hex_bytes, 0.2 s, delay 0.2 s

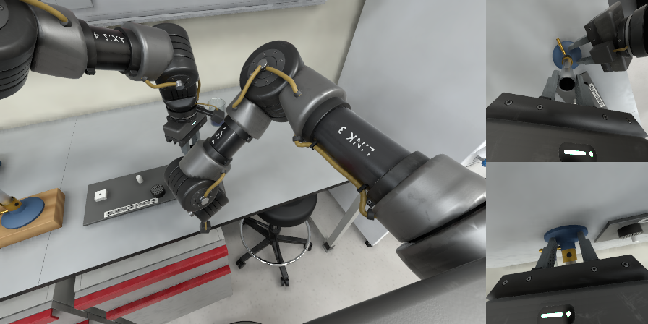R -130 551 402, -25 70 66, -94 0 -35, 40. L -139 426 434, 0 100 1, -43 1 -91, 31. Camera 576, 0 73 68, 100 0 0

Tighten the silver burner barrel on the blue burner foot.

8007FC7FF800800800A1F8037F980B8067FF95FFFF
